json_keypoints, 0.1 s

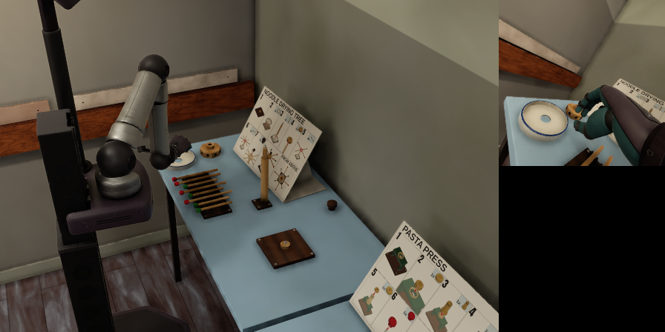R 327 433 877, 26 54 -80, 54 61 59, 13, tips 14 33 124, 23 61 125, 6 61 125, -10 40 66, -21 39 60. Base. Camera 14 -1545 2115, 24 80 -55, 96 -30 0
{"arm": {"points": [295.8, 368.4, 973.1, 318.5, 423.4, 867.6, 336.2, 443.4, 887.0], "thumb": [14.5, 32.8, 124.4], "index": [23.4, 60.8, 125.1], "middle": [6.3, 60.7, 125.3], "ring": [-9.6, 40.2, 66.0], "little": [-21.4, 39.1, 59.8]}, "base": [0.0, 0.0, 0.000]}

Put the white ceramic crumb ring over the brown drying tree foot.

{"arm": {"points": [272.5, 408.2, 938.0, 296.7, 456.9, 829.8, 309.6, 480.5, 848.2], "thumb": [14.5, 32.8, 123.7], "index": [23.5, 61.0, 125.1], "middle": [6.5, 60.6, 124.9], "ring": [-9.7, 40.4, 66.5], "little": [-21.3, 39.1, 59.9]}, "base": [0.1, -0.1, 0.000]}
